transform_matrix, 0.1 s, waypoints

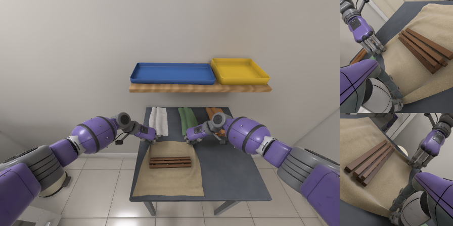R 520 -119 21, 18 0 -98, -1 100 0, 0, tips 16 44 122, 21 56 125, 4 53 124, -12 50 122. L 520 107 22, 17 0 -98, -1 100 0, 0, tips 16 -44 122, 21 -57 125, 4 -54 124, -13 -51 122. Base. Head 0 45. Camera 131 0 632, 71 0 -70, 0 -100 0
right matrix: -0.984 -0.005 0.176 0.520 -0.005 1.000 0.003 -0.119 -0.176 0.003 -0.984 0.021; gripper: 0.000; thumb: 0.016 0.044 0.122; index: 0.021 0.056 0.125; middle: 0.004 0.053 0.124; ring: -0.012 0.050 0.122
left matrix: -0.985 -0.006 0.175 0.520 -0.006 1.000 0.002 0.107 -0.175 0.001 -0.985 0.022; gripper: 0.000; thumb: 0.016 -0.044 0.122; index: 0.021 -0.057 0.125; middle: 0.004 -0.054 0.124; ring: -0.013 -0.051 0.122
base: 0.000 0.000 0.000
head: -0.001 0.780

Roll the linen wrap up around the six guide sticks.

right matrix: -0.974 -0.005 0.226 0.510 -0.004 1.000 0.003 -0.116 -0.226 0.002 -0.974 0.047; thumb: 0.017 0.052 0.119; index: 0.021 0.049 0.123; middle: 0.004 0.051 0.123
left matrix: -0.975 -0.006 0.220 0.508 -0.006 1.000 0.002 0.111 -0.220 0.001 -0.975 0.047; gripper: 0.001; thumb: 0.017 -0.052 0.119; index: 0.020 -0.049 0.122; middle: 0.004 -0.053 0.123
head: 0.000 0.772
